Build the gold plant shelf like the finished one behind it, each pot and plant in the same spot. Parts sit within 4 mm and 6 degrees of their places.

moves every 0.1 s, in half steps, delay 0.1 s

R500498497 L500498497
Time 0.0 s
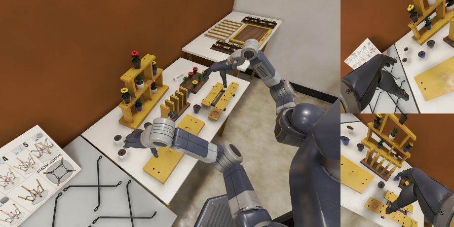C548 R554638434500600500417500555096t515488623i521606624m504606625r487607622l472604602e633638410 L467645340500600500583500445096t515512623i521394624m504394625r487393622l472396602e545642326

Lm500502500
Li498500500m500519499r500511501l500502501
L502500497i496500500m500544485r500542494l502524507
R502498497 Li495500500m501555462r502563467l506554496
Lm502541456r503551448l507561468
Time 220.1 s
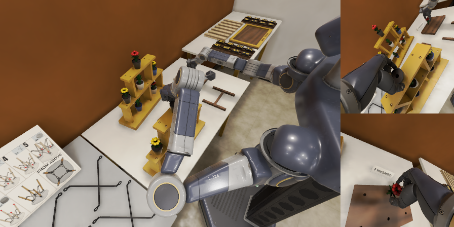C548 R533683526498600503456496590030t515514624i515575625m507544566r490541559l479540554e612634457 L499621376501600500545500411028t514484624i515427625m506455563r490457556l478458551e491607286

R497420478500494500500 L501496498t500504500i500496500
R492420458498490499500 L501492498t500511500i500487500m500501505r500502504l500502504
R488434440498486499500 L502484497t500514500i500483500m500501506r500501503l500501503
R486450429500484500500e518492503 L501472496t500510500m500500506r500502507l501502506
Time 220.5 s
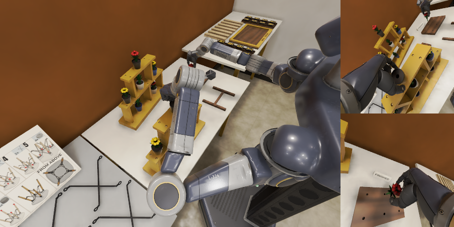C548 R532667520499600503451497587030t515514624i515575625m507544566r490541559l479540554e615629459 L499620376501600500545500411040t514492624i515418626m506456565r490458558l478460553e491606286

R484458419500480500500e515494504 L496452492t501504500m500500506r500501504
R482456415498478499500e508494503 L489440481m500500505l500500503
R479454409498478499500e500494503 L473458454m500501504r500500502l500500502
R481450407498478499500e498490503 L453486423r500500502
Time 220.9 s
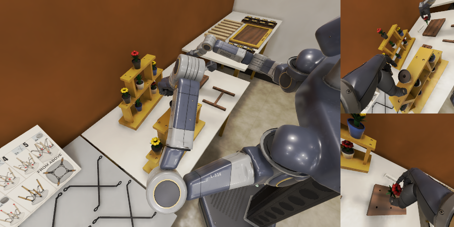C548 R528659505498600503440497580030t515514624i515575625m507544566r490541559l479540554e619628460 L498611375501600500545500411051t515499624i515408625m506456572r490459562l479461557e491601287

R480450404498476499500e492488504 L443504411r500500502
R477450405498476499500e486484505 L442510408r500500502l501500501
R478452407498476499500e482482504 L444510412
R479452409498476499500e475480503 L445510415
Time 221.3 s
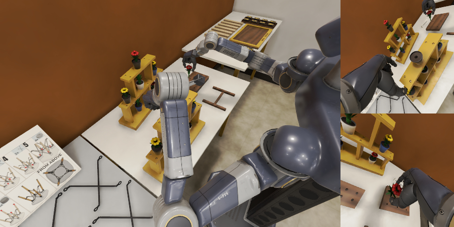C548 R523647482499600502425497566030t515514624i515575625m507544566r490541559l479540554e618625461 L485611354501600500545500411051t515499624i515408625m506457574r490460565l479461559e496607272

R481452407500476500500e470480502 L446510416499500502500
R481452407500478500500e466478502 L447512414
R481452407498478499500e462474501 L448510417
R481452407498476499500e460474500 L448510417
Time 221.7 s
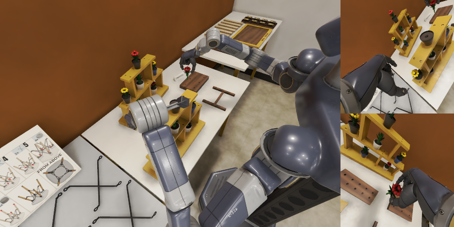C548 R518636461499600502415498552030t515514624i515575625m507544566r490541559l479540554e612621461 L473613336500600500545500411051t515499624i515408625m506457574r490460566l479461559e503614261

R479452409498476499500e452470496 L448510417
R479452409498476499500e454470495 L449510418
R479452409497478500500e447468490 L448508420
R481452407500478500500e449468488 L448508420
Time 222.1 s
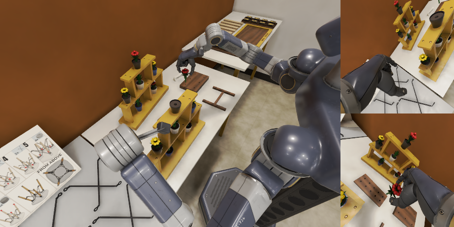C548 R513626441499600502407499536030t515514624i515575625m507544566r490541559l479540554e602614461 L461616318500600500545500411051t515499624i515408625m506457574r490460566l479461559e508617254

R482452408500476500500e445466483 L449510418
R482452408498476499500e441462478 L451510422
R481454410498478499500e441464475 L460506434e500492497
R481452410497478500500e440464469 L471504450e500490497
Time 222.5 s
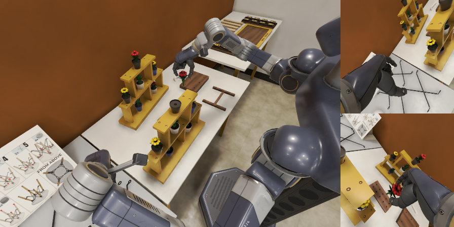C548 R509616421500600501402499519030t515514624i515575625m507544566r490541559l479540554e590606457 L449618300501600500545500411051t515499624i515408625m506457574r490460566l479461559e511616251

R482452408499476502500e441462462 L480502467
R483452411500476500500e442460458 L489500481
R481452410500476500500e443462453 L498498493
R482452408498478499500e447464451
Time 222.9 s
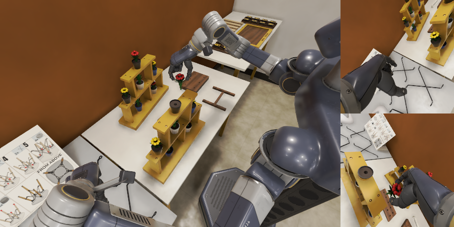C548 R505607403500600501400500504030t515514624i515575625m507544566r490541559l479540554e577597449 L445619294500600500545500411051t515499624i515408625m506457574r490460566l479461559e511615251

R482454408498478499500e450466447
R483456411499478502500
R486474429499482502500
R491496450499486502500t499506499r499501499
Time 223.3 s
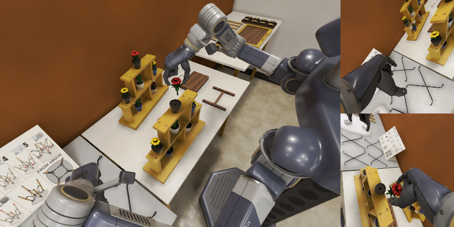C548 R499596380500600500401500485030t515514624i515575625m507544566r490541559l479540554e566589437 L445619293500600500545500411051t515499624i515408625m506457574r490460566l479461559e511614251

R497514475500492500500
R502520494
R504514501
hold
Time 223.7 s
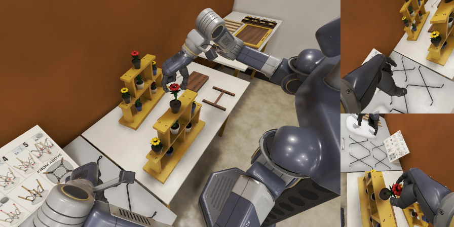C548 R498599376500600500402501480030t514514624i515575625m507544566r490542559l479540554e563590433 L445619294500600500545500411051t515499624i515408625m506457574r490460566l479461559e511614251

Rt501507500
hold
hold
hold
R505500504 L503498502
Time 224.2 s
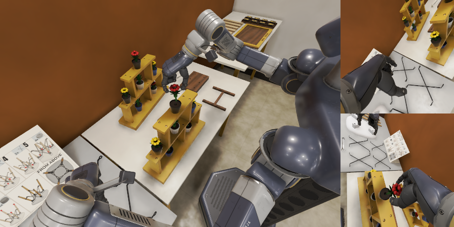C548 R498599375500600500402500480029t514514624i515575625m507544566r490542559l479540554e563590434 L445619294500600500545500411051t515499624i515408625m506457574r490460566l479461559e511614251

R505500506 L505498504
hold
hold
hold
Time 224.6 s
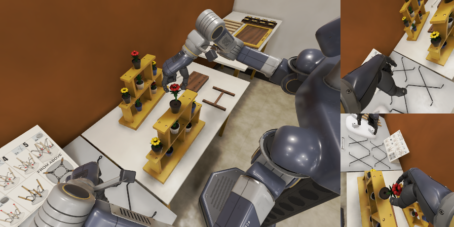C548 R498599376500600500402500480029t514514624i515575625m507544566r490542559l479540554e563591434 L445619294500600500545500411051t515499624i515408625m506457574r490460566l479461559e511615251

R503504500498500503500
R501510498494500505500
R501520498494500505500
R502530501
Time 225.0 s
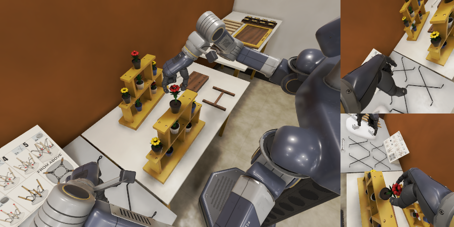C548 R498600376498600498402498480029t514514624i515575625m507544566r490542559l479540554e564593435 L445619294500600500545500411051t515499624i515408625m506457574r490460566l479461559e511615251

R503534500e505518509
R503530500
R504522501
R504514501
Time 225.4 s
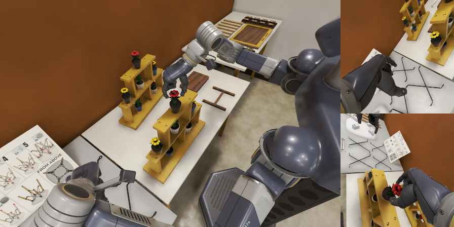C548 R498607376497600497402497480029t514514624i515575625m507544566r490542559l479540554e565597437 L445619294500600500545500411051t515499624i515408625m506457574r490460566l479461559e511615251

hold
hold
hold
Rt501503500i500497500
Rt499500500i500499500
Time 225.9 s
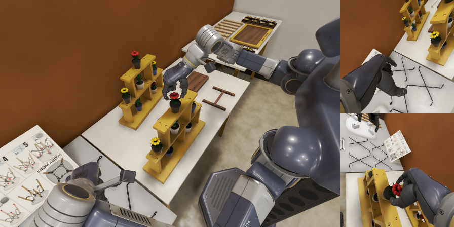C548 R498609376497600497402497480030t514514624i515575625m507544566r490542559l479540554e565598438 L445619294500600500545500411051t515499624i515408625m506457574r490460566l479461559e511615251

Rt500498500i500501500
Rt500497500i500503500
Rt500496500i500504500
Rt500493500i500510500m500500502r500500502l500500501
Rt500489500i500514500m500500505l500499504
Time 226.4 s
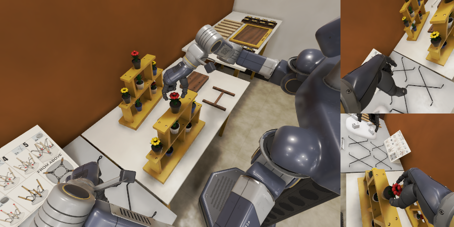C548 R498609376497600497402497480034t514511624i515578626m507544566r490542559l479540554e565598438 L445619294500600500545500411051t515499624i515408625m506457574r490460566l479461559e511615251

Rt501492500i500512500m500500506
Rm500500505r500500502l501499504
Rr500500502
Rm500500502r500500502
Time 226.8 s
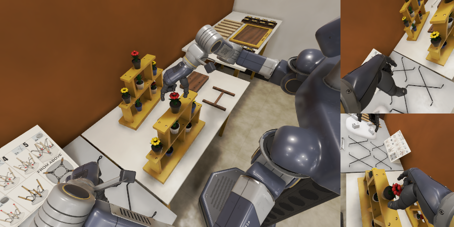C548 R498609376497600497402497480051t515502624i515592626m507544572r490542561l478539558e565598438 L445619294500600500545500411051t515499624i515408625m506457574r490460566l479461559e511615251

Rr500500502l500500501
R503490502r500500502
R503476502
R504458501r500499501
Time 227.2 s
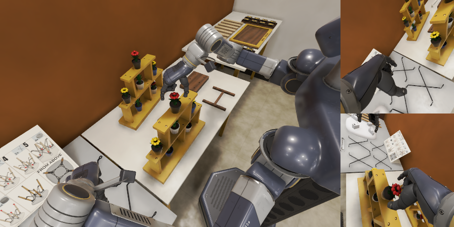C548 R498608376497600497402497480051t515501624i515592626m507544574r490542564l478539559e565598438 L445619294500600500545500411051t515499624i515408625m506457574r490460566l479461559e511615251

R507438500r500499501
R525438517
R555458540r500499501e532486534
R576482558e548502552
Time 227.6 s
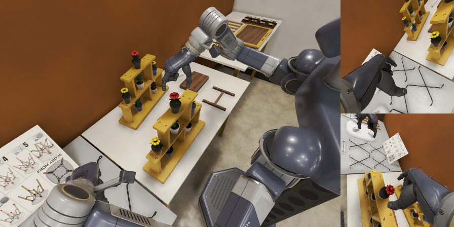C548 R501596378497600497402497480051t515501624i515592626m507544574r490541565l478539559e565592436 L445619294500600500545500411051t515499624i515408625m506457574r490460566l479461559e511615251

R586496566e558518559
R588504565
R587504564500500500500e571516555
R580506556e581504552
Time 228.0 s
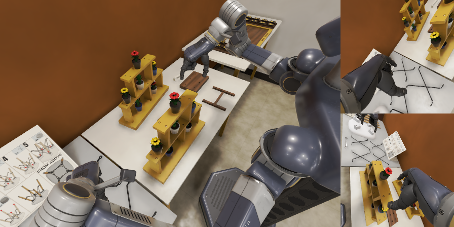C548 R519596392497600497402496480051t515501624i515592626m507544574r490540566l478539559e577595449 L445619294500600500545500411051t515499624i515408625m506457574r490460566l479461559e511614251

R569504548e582496545
R552502537e568494532
R536502525e544500518
R522502514
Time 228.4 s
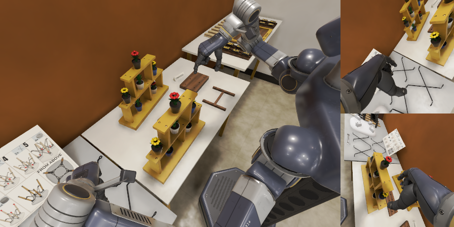C548 R532596402496600497402496480051t515501624i515592626m507544574r490540566l478539559e594595459 L445619294500600500545500411051t515499624i515408625m506457574r490460566l479461559e511614251

hold
hold
hold
hold
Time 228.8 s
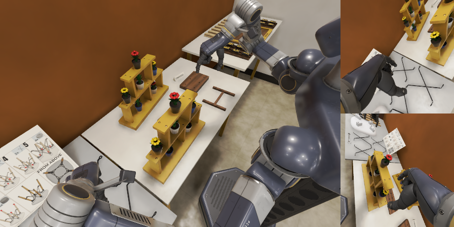C548 R534597403497600497402496480051t515501624i515592626m507544574r490540566l478539559e597595460 L445619294500600500545500411051t515499624i515408625m506457574r490460566l479461559e511615251

hold
hold
hold
hold
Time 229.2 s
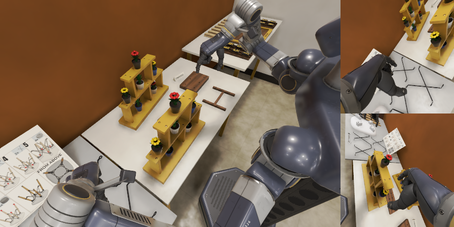C548 R534597403497600497402496480051t515501624i515592626m507544574r490540566l478539559e597595460 L445619294500600500545500411051t515499624i515408625m506457574r490460566l479461559e511615251

hold
hold
hold
hold
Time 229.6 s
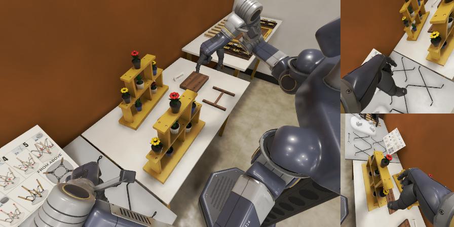C548 R534597403497600497402496480051t515501624i515592626m507544574r490540566l478539559e597595460 L445619294500600500545500411051t515499624i515408625m506457574r490460566l479461559e511615251

done
